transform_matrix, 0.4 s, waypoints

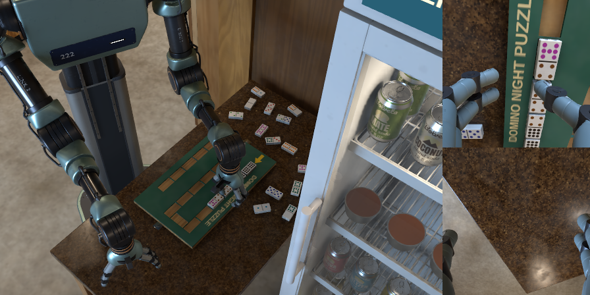R 580 -108 110, 0 0 -100, 0 100 0, 126, tips 0 -75 146, 12 74 147, -12 74 147. L 443 252 59, 0 1 -100, -90 -43 -1, 38, tips 0 28 145, 12 -27 147, -12 -27 147. Base. Camera 1235 -139 1398, -57 26 -78, 42 91 0
right matrix: -1.000 0.001 -0.002 0.580 0.001 1.000 0.000 -0.108 0.002 0.000 -1.000 0.110; gripper: 0.126; thumb: 0.000 -0.075 0.146; index: 0.012 0.074 0.147; middle: -0.012 0.074 0.147
left matrix: 0.433 -0.901 0.005 0.443 -0.901 -0.433 0.005 0.252 -0.003 -0.007 -1.000 0.059; gripper: 0.038; thumb: 0.000 0.028 0.145; index: 0.012 -0.027 0.147; middle: -0.012 -0.027 0.147
base: 0.000 0.000 0.000

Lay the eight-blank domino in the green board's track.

right matrix: -1.000 0.001 -0.001 0.580 0.001 1.000 -0.001 -0.108 0.001 -0.001 -1.000 0.110
left matrix: 0.523 -0.852 -0.006 0.529 -0.852 -0.523 0.002 0.384 -0.005 0.004 -1.000 0.059; middle: -0.012 -0.026 0.147
